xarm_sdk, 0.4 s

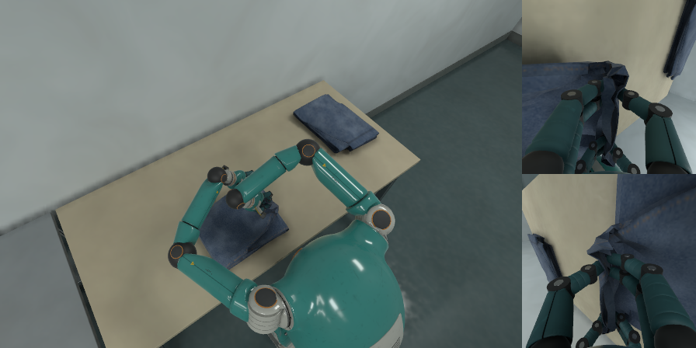R 432 -42 91, -1 -62 -78, 1 78 -62, 1, tips 0 -14 144, 12 5 144, -12 4 146. L 555 -45 92, 0 -65 -76, 0 -76 65, 1, tips 0 16 145, 12 -1 146, -12 -2 145. Base. Camera -13 358 1195, 43 -35 -83, -60 -80 3
right.set_servo_cartesian([431.5, -41.8, 91.1, -141.5, -0.1, 179.5])
right.set_gripper_position(8)
right.move_thumb(0.0, -13.7, 143.7)
right.move_index(11.5, 4.9, 144.3)
right.move_middle(-11.5, 4.3, 146.1)
left.set_servo_cartesian([554.8, -45.2, 91.6, 139.8, -0.3, 0.0])
left.set_gripper_position(5)
left.move_thumb(0.0, 16.3, 144.6)
left.move_index(11.5, -1.3, 146.0)
left.move_middle(-11.5, -1.9, 145.5)
base.move(0.0, 0.0, 0.0)

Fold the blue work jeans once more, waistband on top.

right.set_servo_cartesian([429.6, -14.3, 90.3, -141.4, -0.1, 179.5])
right.set_gripper_position(0)
right.move_thumb(0.0, 12.7, 128.7)
right.move_index(11.5, -11.1, 135.1)
right.move_middle(-11.5, -18.2, 133.3)
left.set_servo_cartesian([554.9, -17.5, 93.3, 139.7, -0.3, 0.1])
left.set_gripper_position(0)
left.move_thumb(0.0, -12.5, 129.2)
left.move_index(11.5, 21.9, 132.1)
left.move_middle(-11.5, 19.0, 133.0)
base.move(0.8, -24.9, 0.1)
